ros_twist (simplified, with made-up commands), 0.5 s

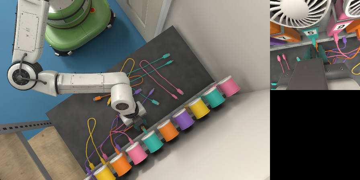R 933 -54 126, 55 0 -83, 0 -100 0, 26. Base. Camera 877 -49 1124, -8 6 -100, 58 81 0

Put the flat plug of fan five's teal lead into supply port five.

twist: {linear: {x: -0.044, y: 0.035, z: 0.051}, angular: {x: -0.01, y: 0.03, z: 0.16}}
gripper: {position: 0.026}
cmd_vel: {linear: {x: 0.000, y: 0.000}, angular: {z: 0.000}}
